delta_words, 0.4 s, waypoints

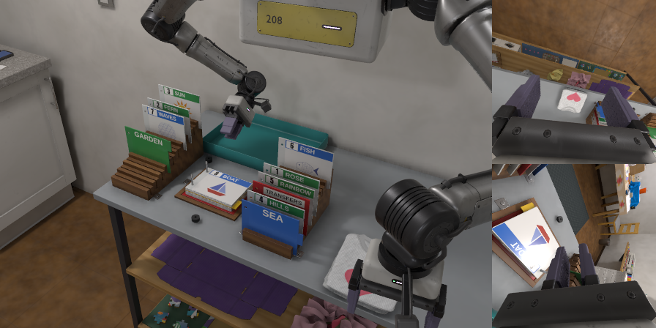R -50 737 1217, -39 53 -75, -42 -83 -36, 18. L 205 556 434, 0 100 0, -92 0 40, 94. Base. Camera 943, 0 57 82, 100 0 0

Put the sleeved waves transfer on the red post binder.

R left 72 up 32 away 43 tipaway 24 ccw 4 tipright 10 L right 0 B500500500
